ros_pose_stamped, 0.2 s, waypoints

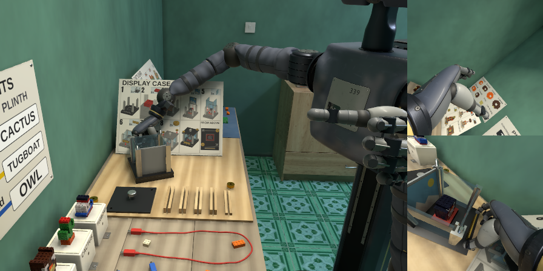R 537 -493 49, 1 28 -96, 100 -3 0, 55, tips 15 -1 125, 15 95 125, 6 44 73, -10 40 63, -22 39 57. L 516 363 481, 95 -28 14, -25 -95 -22, 96, tips 15 12 123, 21 -106 124, 4 -106 125, -13 -107 122, -28 -104 102. Base. Camera 792 610 608, -37 -84 -40, -92 40 3
right_pose: {position: {x: 0.5369, y: -0.4934, z: 0.0493}, orientation: {x: -0.711, y: -0.689, z: -0.100, w: 0.097}}
right_gripper: {position: 0.0550}
right_thumb: {thumb_x: 0.0151, thumb_y: -0.0008, thumb_z: 0.1246}
right_index: {index_x: 0.0153, index_y: 0.0946, index_z: 0.1253}
right_middle: {middle_x: 0.0061, middle_y: 0.0438, middle_z: 0.0731}
right_ring: {ring_x: -0.0102, ring_y: 0.0402, ring_z: 0.0625}
right_little: {little_x: -0.0217, little_y: 0.0388, little_z: 0.0566}
left_pose: {position: {x: 0.5163, y: 0.3635, z: 0.4811}, orientation: {x: 0.634, y: -0.164, z: 0.756, w: 0.025}}
left_gripper: {position: 0.0960}
left_thumb: {thumb_x: 0.0150, thumb_y: 0.0120, thumb_z: 0.1231}
left_index: {index_x: 0.0211, index_y: -0.1056, index_z: 0.1242}
left_middle: {middle_x: 0.0040, middle_y: -0.1062, middle_z: 0.1253}
left_ring: {ring_x: -0.0126, ring_y: -0.1069, ring_z: 0.1215}
left_little: {little_x: -0.0282, little_y: -0.1044, little_z: 0.1022}
base: {forward: 0.0000, left: 0.0000, turn_left: 0.000}

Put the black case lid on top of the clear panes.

right_gripper: {position: 0.0554}
right_thumb: {thumb_x: 0.0152, thumb_y: -0.0011, thumb_z: 0.1245}
right_index: {index_x: 0.0154, index_y: 0.0955, index_z: 0.1252}
right_middle: {middle_x: 0.0061, middle_y: 0.0438, middle_z: 0.0744}
right_ring: {ring_x: -0.0102, ring_y: 0.0403, ring_z: 0.0649}
right_little: {little_x: -0.0207, little_y: 0.0388, little_z: 0.0590}
left_pose: {position: {x: 0.5163, y: 0.3637, z: 0.4811}, orientation: {x: 0.633, y: -0.164, z: 0.756, w: 0.025}}
